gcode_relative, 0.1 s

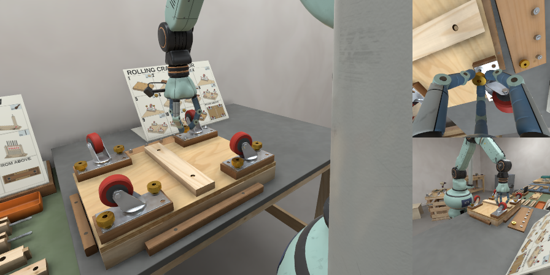R 506 -41 116, 0 0 -100, 64 -77 0, 23, tips 0 -21 146, 14 8 146, -18 10 146. Base. Camera -81 286 352, 76 -53 -39, -59 -81 -5

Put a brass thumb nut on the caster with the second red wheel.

G91 G1 X0.0 Y0.0 Z0.0 A0.0 B0.0 C0.0 S8.1
